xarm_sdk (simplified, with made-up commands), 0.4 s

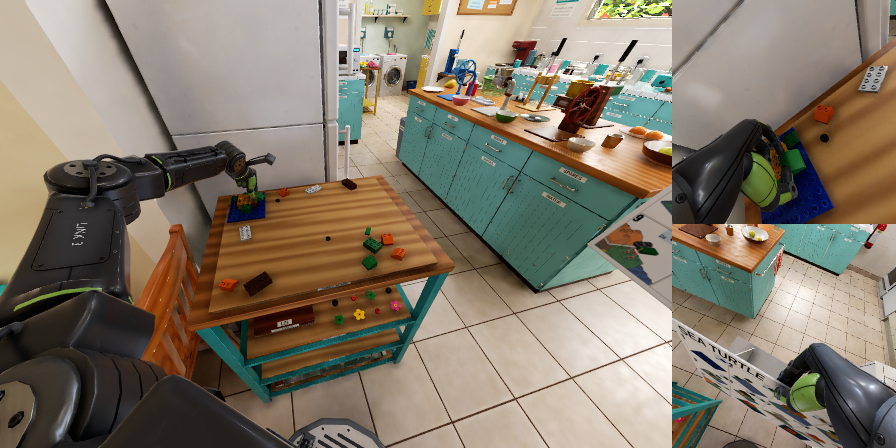R 478 -502 1289, 7 41 -91, 54 -78 -32, 0, tips 15 40 124, 20 53 126, 4 54 126, -13 52 121, -27 51 109. L 599 565 909, 2 -1 -100, -81 -59 -1, 11, tips 17 -29 107, 18 -65 108, 6 -45 62, -10 -43 56, -22 -42 51. Base. Head 24 41. Camera 100 33 1362, 69 30 -66, 40 -92 0
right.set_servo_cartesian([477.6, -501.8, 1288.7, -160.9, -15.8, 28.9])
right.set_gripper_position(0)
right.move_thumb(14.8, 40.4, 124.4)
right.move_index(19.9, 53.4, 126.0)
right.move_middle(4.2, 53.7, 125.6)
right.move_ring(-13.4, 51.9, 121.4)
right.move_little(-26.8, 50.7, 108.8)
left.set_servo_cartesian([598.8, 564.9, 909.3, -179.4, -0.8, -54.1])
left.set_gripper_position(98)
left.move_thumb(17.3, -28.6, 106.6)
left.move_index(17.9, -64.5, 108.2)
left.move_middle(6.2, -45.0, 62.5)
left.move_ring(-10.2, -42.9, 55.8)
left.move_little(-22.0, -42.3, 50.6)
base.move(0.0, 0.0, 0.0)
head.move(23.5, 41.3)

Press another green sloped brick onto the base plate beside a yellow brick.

right.set_servo_cartesian([477.8, -501.7, 1289.3, -160.8, -15.8, 29.0])
right.set_gripper_position(4)
right.move_thumb(16.2, 59.3, 117.0)
right.move_index(19.6, 38.3, 119.8)
right.move_middle(4.4, 50.9, 124.6)
right.move_ring(-12.4, 49.2, 120.5)
right.move_little(-26.8, 50.6, 108.7)
left.set_servo_cartesian([598.2, 562.5, 886.0, -178.4, 0.0, -53.7])
left.set_gripper_position(0)
left.move_thumb(17.3, -32.6, 104.5)
left.move_index(18.7, -59.1, 105.9)
left.move_middle(6.2, -45.0, 62.4)
left.move_ring(-10.4, -43.2, 55.8)
left.move_little(-21.5, -41.8, 50.9)
